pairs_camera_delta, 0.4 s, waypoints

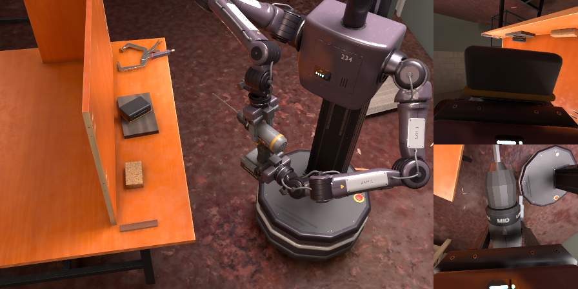R 146 -36 1547, 11 76 64, 74 -49 46, 58. L 127 26 1642, -67 -53 52, -74 49 -46, 90. Camera 1423, 1 -68 -73

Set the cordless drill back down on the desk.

R: position x=-19 y=-15 z=+8 rotation rx=-0.2 ry=-0.2 rz=+0.2 grip=-10 | L: position x=+23 y=+17 z=-19 rotation rx=-0.2 ry=+0.0 rz=-0.1
